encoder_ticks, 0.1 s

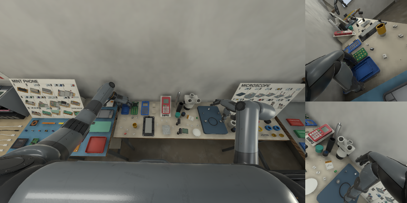R joints -12 16 20 120 36 -79 -22, 439 -411 182, 0 1 -100, 98 20 0, 96, tips 17 -13 122, 29 106 123, 6 107 125, -18 107 121. L joints 30 25 -19 54 73 -75 -90, 563 237 23, 1 -3 -100, -5 100 -3, 57, tips 17 -10 124, 27 -83 125, 6 -83 124, -13 -40 61. Torso joints 774. Base. Camera 121 1 757, 56 1 -83, 2 -100 0
1907,2235,2270,3416,2457,1154,1800,96,17,-13,122,29,106,123,6,107,125,-18,107,121,2386,2338,1836,2666,2879,1197,1026,57,17,-10,124,27,-83,125,6,-83,124,-13,-40,61,774,0,0,2048

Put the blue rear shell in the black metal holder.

1907,2235,2270,3417,2457,1154,1800,96,17,-13,122,29,106,124,6,107,125,-18,107,121,2383,2339,1836,2670,2878,1196,1028,43,18,-25,123,26,-75,125,6,-75,123,-13,-40,59,774,0,0,2048
